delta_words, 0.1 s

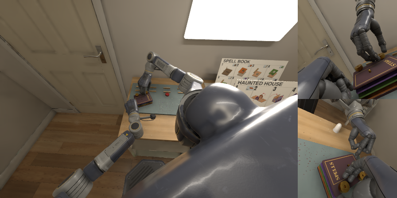R -19 554 507, 0 100 0, -54 0 -84, 35, tips 15 22 124, 24 72 125, 6 72 125, -10 40 66, -21 39 60. L -98 573 407, -8 76 65, 30 64 -71, 0, tips 21 -44 80, 18 -46 124, 6 -43 74, -10 -40 66, -22 -39 60. Base. Head -41 52. Camera 627, 0 79 62, 100 0 0

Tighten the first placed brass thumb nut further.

R down 5 away 1 close 21t500510500i500488500m500489500r500500500l500500500 L right 0 open 1t500500500i500498501m500500500r500500500l500500501 B500500500 E500500
